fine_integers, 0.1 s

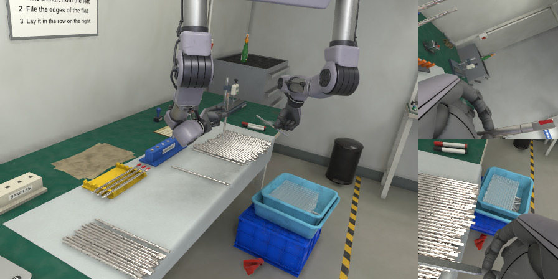R 292 -237 172, -3 56 -83, 53 -69 -49, 0, tips 14 38 107, 21 54 110, 5 45 62, -12 43 56, -28 40 51. L 247 -1 265, 8 -96 25, -99 -5 12, 0, tips 14 -36 108, 21 -53 109, 5 -45 63, -12 -43 56, -28 -40 51. Base. Camera -940 415 646, 89 -27 -38, -24 -96 11
29185,-23653,17186,-24538,-7157,-1799,0,1446,3755,10742,2143,5360,11015,500,4550,6240,-1176,4273,5591,-2773,4010,5110,24722,-79,26501,11104,-9061,12856,0,1412,-3624,10837,2142,-5300,10864,500,-4483,6303,-1176,-4278,5610,-2772,-4008,5107,0,0,0

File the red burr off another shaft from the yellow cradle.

30672,-25419,14617,-25805,-8477,-1822,21,1745,4564,10444,2042,4110,10036,500,4552,6232,-1162,4282,5668,-2772,4013,5104,25394,-1393,26982,10816,-9237,13373,0,1624,-4489,10535,2040,-4193,9981,500,-4484,6295,-1168,-4286,5612,-2754,-4018,5109,1,-2,0
